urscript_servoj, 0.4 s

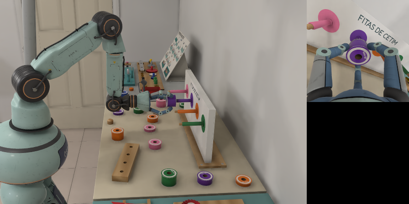R joints -27 48 129 27 -92 88, 544 165 150, 100 0 -1, 0 -100 1, 51, tips 0 -32 146, 30 17 146, -29 17 146. Torso joints 306. Base. Camera 349 -1236 729, 8 92 -38, 100 -8 1
servoj([-0.4758, 0.8413, 2.2474, 0.4763, -1.6125, 1.5389])
rq_move(164)
set_thumb([0.000, -0.032, 0.146])
set_index([0.030, 0.017, 0.146])
set_middle([-0.029, 0.017, 0.146])
set_torso([0.306])
set_base([0.000, 0.000, 0.0000])

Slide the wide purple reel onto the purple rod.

servoj([-0.4115, 0.8594, 2.0934, 0.4122, -1.4854, 1.4874])
rq_move(191)
set_thumb([0.000, -0.020, 0.143])
set_index([0.015, 0.008, 0.142])
set_middle([-0.015, 0.008, 0.141])
set_base([0.000, 0.000, -0.0001])
